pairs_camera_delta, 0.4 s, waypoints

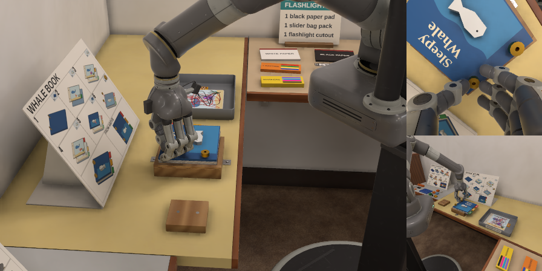R -86 30 1349, 0 85 52, 63 40 -67, 15, tips 0 -20 175, 30 17 177, 0 18 178, -30 17 177. Base. Camera 804, -1 -85 -52

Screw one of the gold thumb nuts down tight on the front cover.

position x=+1 y=+2 z=+0 rotation rx=-0.1 ry=-0.1 rz=-0.3 grip=+9 thumb thumb_x=+0 thumb_y=-5 thumb_z=+0 index index_x=+0 index_y=+4 index_z=+0 middle middle_x=+0 middle_y=+4 middle_z=+0 ring ring_x=+0 ring_y=+4 ring_z=+0 | base forward=+0 left=+0 turn_left=+0.0
